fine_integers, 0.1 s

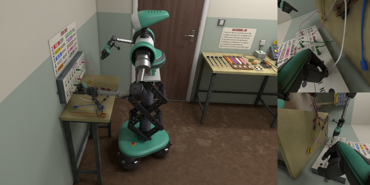R 419 -266 982, 70 20 -69, -30 96 -2, 11, tips 15 28 125, 15 65 126, 7 44 74, -10 40 66, -22 39 59. L 533 279 916, 94 -1 -35, 1 100 0, 0, tips 13 -40 124, 18 -47 124, 7 -45 63, -10 -43 56, -22 -42 51. Base. Camera 37 1625 1768, 1 -85 -52, -100 -3 4
41890,-26574,98193,-3575,23031,1286,1121,1472,2835,12470,1492,6544,12560,653,4369,7397,-998,4007,6591,-2152,3931,5946,53263,27860,91563,57,19235,-93,0,1332,-4010,12443,1796,-4725,12442,659,-4545,6262,-1003,-4325,5579,-2189,-4200,5101,0,0,0

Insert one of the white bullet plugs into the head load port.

42244,-26622,98003,-3574,23070,1299,1154,1461,2871,12417,1488,6503,12540,648,4360,7396,-1004,4014,6536,-2105,3942,5917,54807,28268,91936,-12,19118,7,0,1776,-6743,11237,2209,-2238,11067,661,-4553,6264,-1015,-4354,5563,-2142,-4174,5146,-17,-2,2
